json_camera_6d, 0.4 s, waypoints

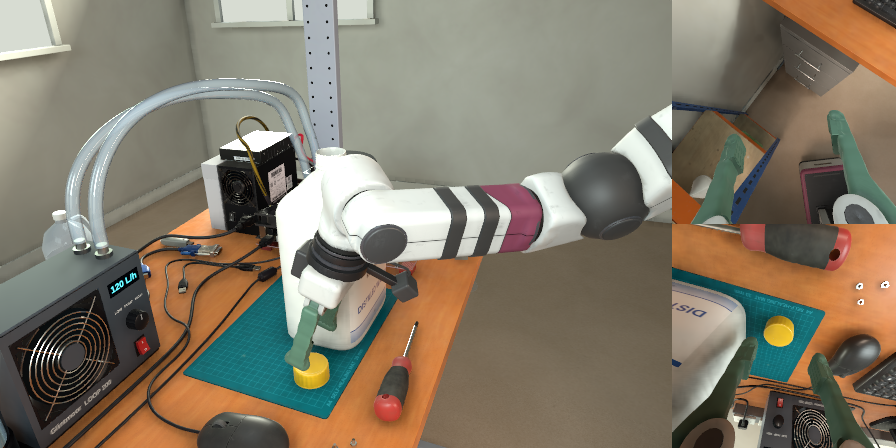R -28 139 627, -24 81 53, -40 41 -82, 64. L 159 282 -71, -36 90 24, -46 -40 79, 100. Camera 470, -5 -91 -42
{"right": {"position": [-0.028, 0.139, 0.627], "rotation": [0.883, 0.410, -0.229, -0.404, 0.413, -0.816], "gripper": 0.064}, "left": {"position": [0.159, 0.282, -0.071], "rotation": [-0.812, -0.177, -0.557, -0.458, -0.399, 0.795], "gripper": 0.100}}

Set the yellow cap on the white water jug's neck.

{"right": {"position": [-0.035, 0.145, 0.639], "rotation": [0.871, 0.422, -0.251, -0.428, 0.402, -0.809], "gripper": 0.064}, "left": {"position": [0.160, 0.281, -0.071], "rotation": [-0.812, -0.177, -0.557, -0.457, -0.400, 0.794], "gripper": 0.100}}
